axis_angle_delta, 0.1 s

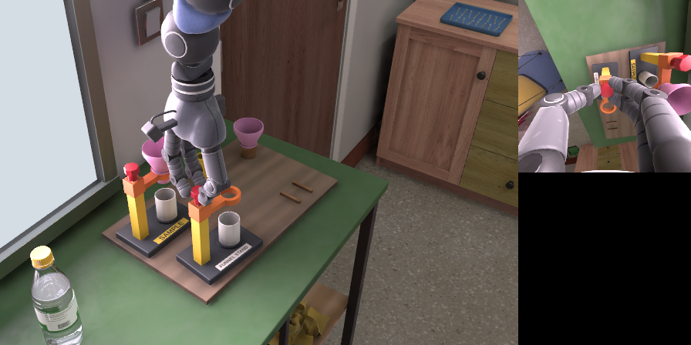R 646 -380 192, 0 0 -100, 63 -77 0, 11, tips 0 -17 176, 15 15 177, -15 17 177. Base. Camera 552 358 804, 0 -79 -62, -100 -1 2

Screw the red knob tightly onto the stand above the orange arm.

position: 0.1 0.0 0.0; rotation: 0.00 0.00 -1.00 14.5; gripper: 0.0; thumb: 0.0 2.9 -1.5; index: 0.0 -2.2 -1.0; middle: 0.0 -2.3 -1.0
base: 0.0 0.0 0.0
